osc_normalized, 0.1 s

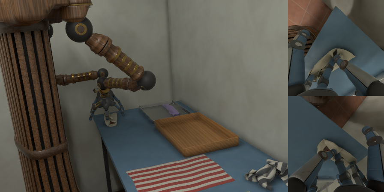R 422 180 62, 17 30 -94, 47 81 34, 0, tips 0 -11 182, 116 0 177, 1 6 182, -116 0 177. L 500 305 61, 0 0 -100, 50 87 0, 0, tips 0 4 181, 116 0 177, 0 -14 183, -116 0 177. Base. Camera -579 -1548 725, 59 76 -26, 77 -63 -8

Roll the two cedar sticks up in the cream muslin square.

[0.020, -0.021, 0.003, 0.000, 0.001, -0.021, 1.00, 0.000, -0.008, 0.005, 0.000, 0.000, 0.000, 0.000, 0.000, 0.000, 0.000, 0.000, 0.000, 0.030, -0.018, 0.002, -0.001, 0.004, -0.018, 1.00, 0.000, 0.001, 0.007, 0.000, 0.000, 0.000, 0.000, -0.003, 0.006, 0.000, 0.000, 0.000, 0.000, 0.000, 0.000]
